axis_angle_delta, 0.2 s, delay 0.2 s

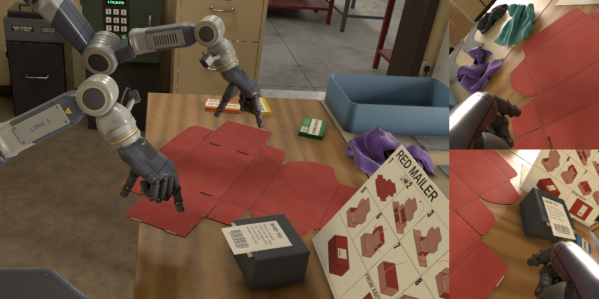R 432 -259 84, -5 2 -100, 93 -35 -5, 72, tips 15 -12 123, 15 105 124, 6 44 74, -10 40 67, -21 39 60. L 649 85 102, -5 3 -100, -93 36 6, 72, tips 15 12 123, 15 -106 124, 6 -44 74, -10 -40 66, -21 -39 60. Base. Camera 434 -1099 675, 13 86 -49, 99 -10 9

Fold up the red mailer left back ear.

right position: 6.3 5.8 -2.8; rotation: 0.04 0.10 -0.99 9.3; gripper: 7.2; thumb: 0.0 0.0 0.0; index: 0.0 0.0 0.0; middle: 0.0 0.0 0.0; ring: 0.0 0.0 0.0; little: 0.0 0.0 0.1
left position: 4.9 6.6 -4.7; rotation: 0.04 0.09 -1.00 8.9; thumb: 0.0 0.0 0.0; index: 0.0 0.0 0.0; middle: 0.0 0.0 0.0; ring: 0.0 0.0 0.0; little: 0.0 0.0 0.0
base: 0.0 0.0 0.0
